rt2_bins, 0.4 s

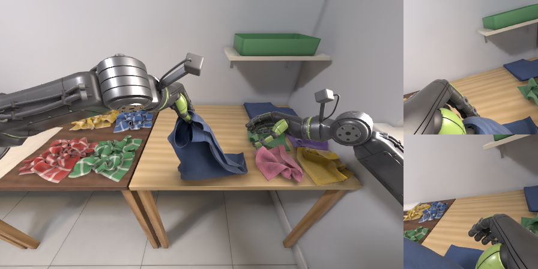R 497 -163 1015, 1 82 -58, 100 0 2, 70, tips 15 4 124, 21 89 125, 4 89 125, -13 89 122, -27 91 108. L 486 29 1089, 25 -40 -88, -97 -11 -23, 2, tips 14 -30 123, 21 -47 124, 7 -48 126, -12 -47 122, -28 -89 109. Base. Head 0 38. Camera 109 -1 1317, 79 0 -62, 0 -100 0

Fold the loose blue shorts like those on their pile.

0 128 128 128 128 128 128 69 128 128 128 128 128 128 128 128 128 128 128 128 128 128 128 140 128 127 128 127 150 255 128 128 128 128 128 128 128 128 128 128 128 128 128 128 128 128 128 128 128 128
